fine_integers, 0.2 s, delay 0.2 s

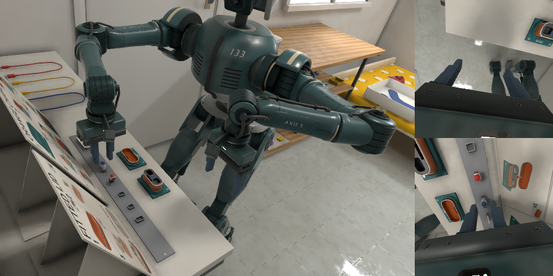R 521 -63 834, -1 1 -100, 97 -26 -1, 28. L 409 242 892, 0 0 -100, -26 -97 0, 88. Base. Camera 959 471 1429, -72 -38 -58, -57 80 17
52064,-6348,83400,-24822,-19052,-16,2772,40882,24152,89152,31136,-4147,47,8791,0,0,0

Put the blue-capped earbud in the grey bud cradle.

52081,-6450,81992,-24823,-19055,-5,2772,40893,24138,89141,31139,-4145,43,8791,-2,0,-1
